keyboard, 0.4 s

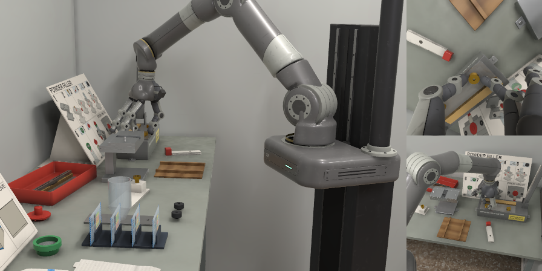R -201 393 1831, -4 100 -3, -77 -5 -63, 28, tips 0 -27 176, 30 110 168, 0 24 177, -30 111 168. Base. Camera 493, 0 22 98, 100 -2 0

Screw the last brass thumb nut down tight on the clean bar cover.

> f1 q40 x23 thumb 0 4 1 index 0 12 -10 middle 0 -3 1 ring 0 12 -10
